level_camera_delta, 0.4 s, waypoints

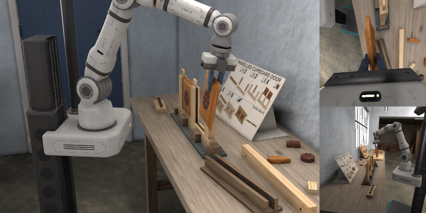R 178 421 1384, -15 99 7, 97 14 18, 22. Base. Camera 739, -1 33 94, 100 2 0

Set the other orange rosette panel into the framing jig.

R482439637494500492478 B500500500
